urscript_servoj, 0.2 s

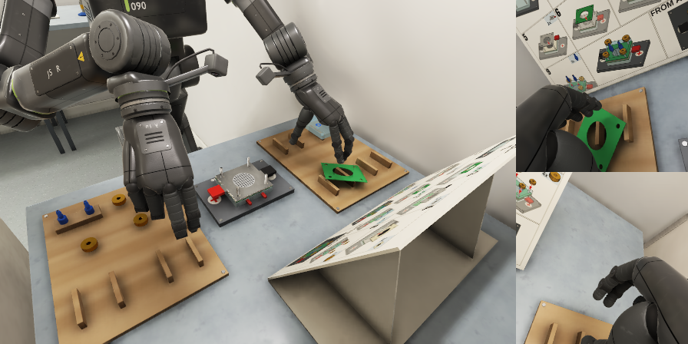R joints 56 23 -43 87 24 -90 47, 601 -174 136, 0 0 -100, 98 -22 0, 41, tips 16 19 124, 24 75 126, 6 75 125, -10 41 66, -21 39 60. L joints 40 22 -41 101 9 -97 59, 532 162 79, 4 0 -100, -93 -36 -3, 96, tips 15 13 123, 21 -106 124, 4 -106 126, -12 -107 122, -28 -101 104. Torso joints 356. Base. Camera 889 -249 446, -63 45 -64, 56 83 3
servoj([0.9747, 0.4080, -0.7528, 1.5107, 0.4170, -1.5759, 0.8289]) # right
rq_move(146) # right
set_thumb([0.016, 0.019, 0.124]) # right
set_index([0.024, 0.075, 0.126]) # right
set_middle([0.006, 0.075, 0.125]) # right
set_ring([-0.010, 0.041, 0.066]) # right
set_little([-0.021, 0.039, 0.060]) # right
servoj([0.7054, 0.3908, -0.7116, 1.7714, 0.1622, -1.6919, 1.0230]) # left
rq_move(0) # left
set_thumb([0.015, 0.013, 0.123]) # left
set_index([0.021, -0.106, 0.124]) # left
set_middle([0.004, -0.106, 0.126]) # left
set_ring([-0.012, -0.107, 0.122]) # left
set_little([-0.028, -0.101, 0.104]) # left
set_torso([0.356])
set_base([0.000, 0.000, 0.0000])

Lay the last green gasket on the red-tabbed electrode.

rq_move(145) # right
set_thumb([0.015, 0.019, 0.124]) # right
set_index([0.024, 0.075, 0.125]) # right
set_little([-0.021, 0.039, 0.059]) # right
servoj([0.7067, 0.4061, -0.6992, 1.7599, 0.1848, -1.6760, 1.0016]) # left
rq_move(1) # left
set_index([0.021, -0.105, 0.125]) # left
set_little([-0.028, -0.104, 0.102]) # left
set_base([0.000, 0.000, -0.0002])
